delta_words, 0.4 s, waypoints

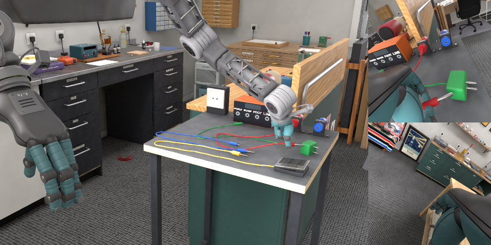R -190 261 482, 0 100 0, 76 0 -66, 96, tips 15 -12 123, 21 106 124, 4 106 125, -13 107 122. L 355 484 1157, 18 98 -3, -16 0 -99, 0, tips 17 -35 105, 18 -58 108, 7 -44 66, -10 -41 57. Base. Camera 508, 0 33 95, 100 -1 0

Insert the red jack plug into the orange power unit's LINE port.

R right 0 L up 3 away 1 open 1t502487494i503514492m500499497r500498498 B500500500
